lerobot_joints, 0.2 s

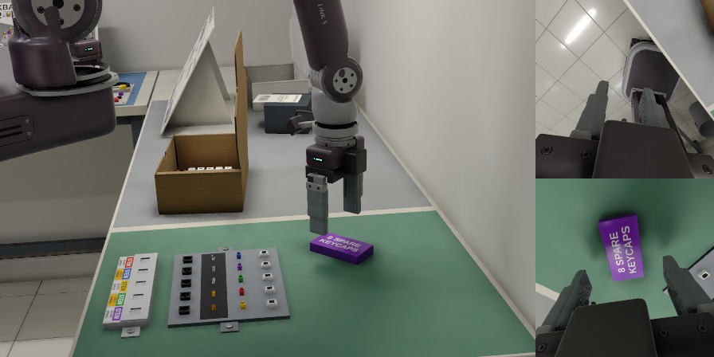R joints 24 47 28 91 1 14 55, 405 -343 62, 0 0 -100, -98 -18 0, 87. L joints 16 8 41 120 1 10 -17, 301 255 173, 0 0 -100, 0 -100 0, 39. Torso joints 801. Base. Camera -345 -1046 513, 61 71 -35, 74 -67 -4
{"right_j1.pos": 24.1, "right_j2.pos": 46.6, "right_j3.pos": 28.4, "right_j4.pos": 91.1, "right_j5.pos": 0.6, "right_j6.pos": 14.2, "right_j7.pos": 54.8, "right_grip.pos": 92, "left_j1.pos": 15.7, "left_j2.pos": 8.3, "left_j3.pos": 41.3, "left_j4.pos": 120.3, "left_j5.pos": 1.1, "left_j6.pos": 9.9, "left_j7.pos": -16.6, "left_grip.pos": 41, "t1.pos": 800.7, "forward.pos": 0.0, "left.pos": 0.0, "turn_left.pos": 0.0}

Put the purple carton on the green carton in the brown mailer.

{"right_j1.pos": 25.3, "right_j2.pos": 52.6, "right_j3.pos": 28.7, "right_j4.pos": 86.3, "right_j5.pos": -0.5, "right_j6.pos": 12.0, "right_j7.pos": 55.2, "right_grip.pos": 89, "left_j1.pos": 15.7, "left_j2.pos": 8.3, "left_j3.pos": 41.3, "left_j4.pos": 120.3, "left_j5.pos": 1.0, "left_j6.pos": 9.8, "left_j7.pos": -16.6, "left_grip.pos": 41, "t1.pos": 800.7, "forward.pos": 0.0, "left.pos": 0.2, "turn_left.pos": 0.0}
